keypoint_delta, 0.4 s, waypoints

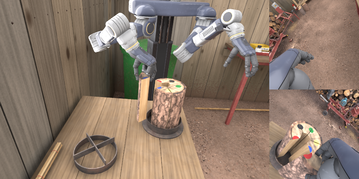R 59 315 672, 0 100 -1, 99 0 -10, 25, tips 14 19 124, 14 73 125, 7 45 63, -10 42 56, -22 42 51. L 479 284 742, 0 100 0, -45 0 89, 96, tips 15 12 123, 21 -106 124, 4 -106 125, -13 -107 122, -28 -104 102. Base. Camera 586, 2 48 87, 100 -5 0

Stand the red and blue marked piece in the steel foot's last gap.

R528503535515499500485499505t502527493i505473492m500500500r500499500l500500500 L500500500 B500500500
